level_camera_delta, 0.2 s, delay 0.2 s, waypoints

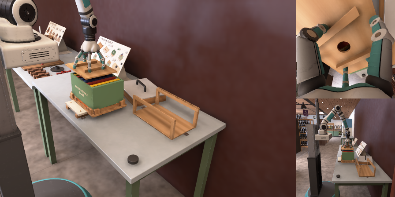R -303 480 1313, 0 100 1, 66 1 -75, 128, tips 0 -75 147, 89 -29 145, 42 57 147, -41 57 147, -89 -29 145. Base. Camera 718, 3 46 89, 100 -6 0

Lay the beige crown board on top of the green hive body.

R541512451499499500486t500521500i500500500m502484500r498485500l500500500 B500500500
